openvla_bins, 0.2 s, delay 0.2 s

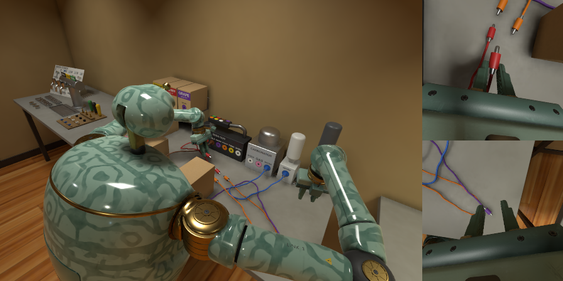R 337 198 731, 3 71 70, 96 18 -22, 30. L -30 70 1115, 23 93 29, -64 37 -67, 17. Base. Camera 732, 4 -86 -51

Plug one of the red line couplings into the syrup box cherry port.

128 128 128 128 128 128 70 128 125 127 127 129 126 0 128 128 128
